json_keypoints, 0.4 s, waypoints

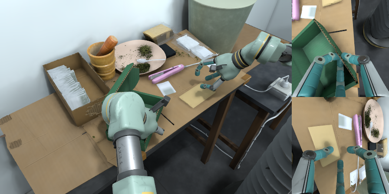R 523 -18 63, 59 21 -78, 66 -69 31, 41, tips 0 -29 147, 25 14 146, -24 14 146. L 494 271 41, 16 -46 -87, -93 -36 2, 1, tips 0 11 145, 7 -5 145, -5 -3 144. Base. Camera 179 539 619, 54 -43 -72, -64 -77 -2
{"right": {"points": [451.8, -42.6, 156.7, 502.8, 3.3, 53.6, 542.6, -38.5, 72.6], "thumb": [0.0, -28.7, 146.7], "index": [24.7, 14.2, 146.3], "middle": [-24.3, 13.9, 146.4]}, "left": {"points": [475.2, 326.3, 145.8, 484.4, 266.8, 41.4, 504.3, 274.5, 41.0], "thumb": [0.0, 11.2, 145.1], "index": [6.9, -4.7, 144.6], "middle": [-5.5, -3.2, 143.7]}, "base": [0.0, 0.0, 0.000]}

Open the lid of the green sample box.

{"right": {"points": [451.8, -42.6, 156.7, 502.8, 3.3, 53.6, 542.5, -38.4, 72.6], "thumb": [0.0, -29.0, 146.0], "index": [24.6, 14.2, 146.3], "middle": [-24.3, 13.7, 146.4]}, "left": {"points": [475.2, 326.0, 146.0, 485.0, 266.9, 41.5, 503.6, 274.0, 41.2], "thumb": [0.0, 5.3, 142.3], "index": [0.7, 0.9, 140.6], "middle": [0.1, -0.1, 140.3]}, "base": [0.0, -0.1, 0.000]}
